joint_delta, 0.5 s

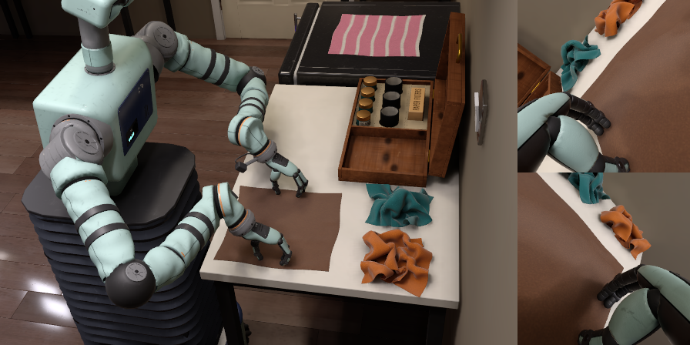R joints 50 56 -65 126 52 -95 110, 439 -158 13, 1 1 -100, 100 1 1, 40, tips 13 13 104, 17 66 105, 4 66 105. L joints 49 37 -61 120 55 -115 116, 432 75 14, 0 0 -100, -100 -1 0, 40, tips 13 -13 105, 18 -66 105, 3 -66 105. Torso joints 240. Base. Camera 753 -1133 1087, -24 74 -62, 97 23 -10

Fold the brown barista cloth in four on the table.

R497498499496495505497501t500500500i500500500m500499499 L497502498497492512495499t500500500i500500500m500501500 B500500500
